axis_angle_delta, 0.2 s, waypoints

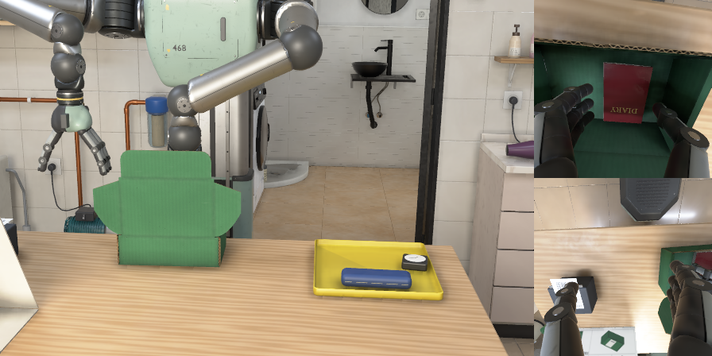R 424 -257 194, 0 0 -100, -4 100 0, 126, tips 0 -76 145, 23 74 146, 0 74 146, -23 74 146. L 481 16 50, 0 -1 -100, -4 100 -1, 86, tips 0 53 145, 23 -51 147, 0 -51 147, -23 -51 147. Base. Camera 2025 313 595, -97 -7 -25, -7 100 1

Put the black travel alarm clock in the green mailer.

right position: -0.1 0.1 0.0; rotation: -0.97 -0.23 -0.03 0.1; gripper: 12.6; thumb: 0.0 0.0 0.0; index: 0.0 0.0 0.1; middle: 0.0 -0.1 0.1; ring: 0.0 0.0 0.0
left position: -1.0 3.6 7.6; rotation: 0.92 -0.31 0.25 0.5; gripper: 8.6; thumb: 0.0 0.0 0.0; index: 0.0 0.0 0.0; middle: 0.0 0.0 0.0; ring: 0.0 0.0 0.0
base: 0.0 0.0 -0.1
